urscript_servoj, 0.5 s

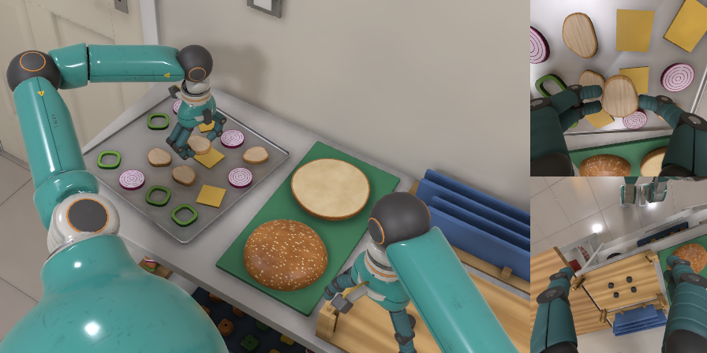R joints 156 83 -80 123 136 -102 -12, 323 -184 283, 0 0 -100, 0 100 0, 126, tips 0 -75 146, 12 74 147, -12 74 147. L joints 108 105 -82 108 -77 82 29, 453 432 61, 0 0 -100, 100 5 0, 44, tips 0 32 130, 12 -28 130, -12 -29 131. Torso joints 371. Base. Camera -149 -472 1168, 44 50 -74, 78 -63 4
servoj([2.7243, 1.4569, -1.4014, 2.1424, 2.3673, -1.7807, -0.2164]) # right
rq_move(0) # right
set_thumb([0.000, -0.075, 0.146]) # right
set_index([0.012, 0.074, 0.147]) # right
set_middle([-0.012, 0.074, 0.147]) # right
servoj([1.8764, 1.8384, -1.4310, 1.8774, -1.3440, 1.4283, 0.5038]) # left
rq_move(167) # left
set_thumb([0.000, 0.032, 0.130]) # left
set_index([0.012, -0.028, 0.130]) # left
set_middle([-0.012, -0.029, 0.131]) # left
set_torso([0.371])
set_base([0.000, 0.000, 0.0000])

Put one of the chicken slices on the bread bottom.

servoj([2.7271, 1.4573, -1.3997, 2.1402, 2.3692, -1.7833, -0.2163]) # right
servoj([2.0296, 1.5280, -1.5009, 1.8103, -1.3597, 1.4494, 0.7616]) # left
rq_move(196) # left
set_thumb([0.000, 0.030, 0.129]) # left
set_index([0.012, -0.026, 0.130]) # left
set_middle([-0.012, -0.026, 0.130]) # left
set_torso([0.370])
